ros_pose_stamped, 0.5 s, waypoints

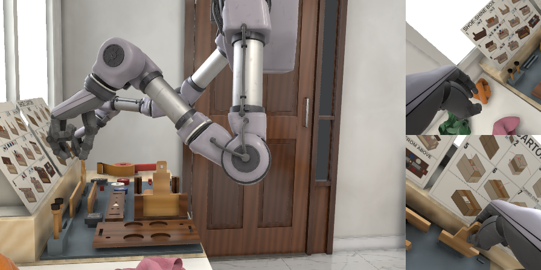R 646 -413 158, 0 1 -100, 97 26 0, 2, tips 14 37 125, 21 53 126, 5 54 125, -11 40 60, -27 38 54. L 380 301 294, 0 0 -100, -100 0 0, 21, tips 15 -29 124, 22 -65 125, 5 -65 125, -11 -40 66, -27 -38 59. Base. Camera 36 1125 438, 9 -99 -12, -100 -9 2
right_pose: {position: {x: 0.6457, y: -0.4129, z: 0.1582}, orientation: {x: -0.608, y: -0.794, z: -0.002, w: 0.003}}
right_gripper: {position: 0.0017}
right_thumb: {thumb_x: 0.0140, thumb_y: 0.0367, thumb_z: 0.1247}
right_index: {index_x: 0.0209, index_y: 0.0531, index_z: 0.1264}
right_middle: {middle_x: 0.0050, middle_y: 0.0537, middle_z: 0.1247}
right_ring: {ring_x: -0.0115, ring_y: 0.0403, ring_z: 0.0596}
right_little: {little_x: -0.0272, little_y: 0.0378, little_z: 0.0544}
left_pose: {position: {x: 0.3803, y: 0.3006, z: 0.2935}, orientation: {x: -0.705, y: 0.709, z: -0.001, w: 0.001}}
left_gripper: {position: 0.0208}
left_thumb: {thumb_x: 0.0148, thumb_y: -0.0289, thumb_z: 0.1243}
left_index: {index_x: 0.0221, index_y: -0.0649, index_z: 0.1252}
left_middle: {middle_x: 0.0050, middle_y: -0.0645, middle_z: 0.1252}
left_ring: {ring_x: -0.0113, ring_y: -0.0400, ring_z: 0.0657}
left_little: {little_x: -0.0271, little_y: -0.0378, little_z: 0.0592}
base: {forward: 0.0000, left: 0.0000, turn_left: 0.000}

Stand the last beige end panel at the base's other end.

right_pose: {position: {x: 0.5642, y: -0.4424, z: 0.2064}, orientation: {x: -0.440, y: -0.898, z: 0.000, w: 0.002}}
right_gripper: {position: 0.0003}
right_thumb: {thumb_x: 0.0196, thumb_y: 0.0727, thumb_z: 0.1060}
right_index: {index_x: 0.0190, index_y: 0.0311, index_z: 0.1164}
right_middle: {middle_x: 0.0050, middle_y: 0.0386, middle_z: 0.1166}
right_ring: {ring_x: -0.0115, ring_y: 0.0419, ring_z: 0.0563}
right_little: {little_x: -0.0273, little_y: 0.0393, little_z: 0.0516}
left_pose: {position: {x: 0.3801, y: 0.3003, z: 0.2935}, orientation: {x: -0.705, y: 0.709, z: -0.001, w: 0.001}}
left_gripper: {position: 0.0209}
left_thumb: {thumb_x: 0.0148, thumb_y: -0.0286, thumb_z: 0.1241}
left_index: {index_x: 0.0216, index_y: -0.0649, index_z: 0.1252}
left_middle: {middle_x: 0.0050, middle_y: -0.0649, middle_z: 0.1254}
left_ring: {ring_x: -0.0114, ring_y: -0.0399, ring_z: 0.0658}
left_little: {little_x: -0.0275, little_y: -0.0382, little_z: 0.0591}
